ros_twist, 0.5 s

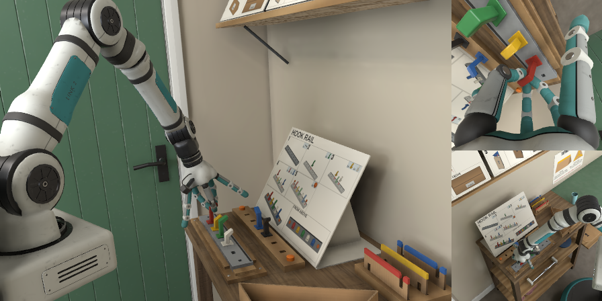R 627 104 78, 26 -14 -95, 53 85 2, 10, tips 0 -14 146, 98 -32 142, 7 10 146, -7 10 146, -100 -32 140. Base. Camera -217 -756 548, 71 66 -24, 67 -74 -7

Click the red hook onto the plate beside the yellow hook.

twist: {linear: {x: 0.001, y: 0.001, z: 0.016}, angular: {x: 0.00, y: 0.00, z: 0.00}}
gripper: {position: 0.001}
thumb: {thumb_x: 0.000, thumb_y: 0.000, thumb_z: 0.000}
index: {index_x: 0.000, index_y: 0.000, index_z: 0.000}
middle: {middle_x: -0.005, middle_y: 0.003, middle_z: 0.000}
ring: {ring_x: 0.005, ring_y: 0.001, ring_z: -0.001}
little: {little_x: 0.012, little_y: 0.003, little_z: 0.007}
cmd_vel: {linear: {x: 0.000, y: 0.000}, angular: {z: 0.000}}
